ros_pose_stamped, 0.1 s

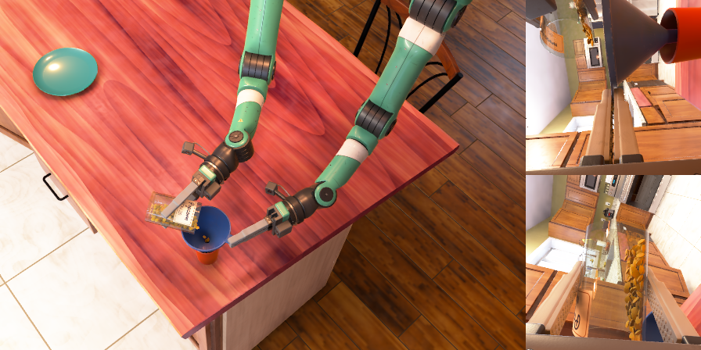R 618 -126 221, 98 -20 -6, -10 -19 -98, 68. L 570 17 159, 86 -51 0, 0 0 -100, 1. Base. Camera 1049 264 1355, -48 -19 -86, -47 88 6
right_pose: {position: {x: 0.6180, y: -0.1263, z: 0.2209}, orientation: {x: -0.514, y: 0.514, z: -0.574, w: 0.376}}
right_gripper: {position: 0.0678}
left_pose: {position: {x: 0.5703, y: 0.0169, z: 0.1586}, orientation: {x: -0.349, y: 0.616, z: -0.615, w: 0.347}}
left_gripper: {position: 0.0013}
base: {forward: 0.0000, left: 0.0000, turn_left: 0.000}

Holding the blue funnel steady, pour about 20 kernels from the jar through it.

right_pose: {position: {x: 0.6150, y: -0.1163, z: 0.2317}, orientation: {x: -0.530, y: 0.445, z: -0.636, w: 0.340}}
right_gripper: {position: 0.0581}
left_pose: {position: {x: 0.5705, y: 0.0171, z: 0.1588}, orientation: {x: -0.349, y: 0.616, z: -0.615, w: 0.347}}
left_gripper: {position: 0.0000}
base: {forward: 0.0000, left: 0.0002, turn_left: 0.000}
